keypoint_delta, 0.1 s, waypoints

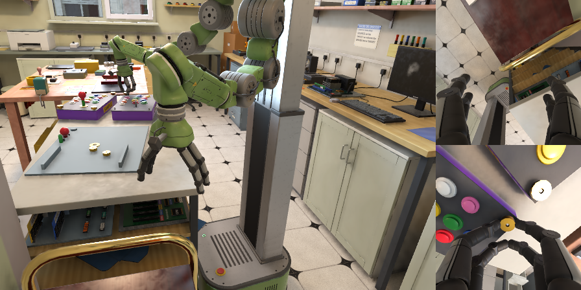R -488 421 1638, 10 99 10, -74 0 67, 21, tips 19 -19 146, 18 18 146, -18 5 141, -18 -6 142. L -91 355 593, 0 100 0, -95 0 31, 126, tips 18 74 147, 18 -74 147, -18 -74 147, -18 74 147. Base. Camera 494, 1 41 91, 100 -3 0

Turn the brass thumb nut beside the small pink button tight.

R500499501503500491502500503t500499499i500501500m500500499r500499499 L501500500498499501498500501 B500499500
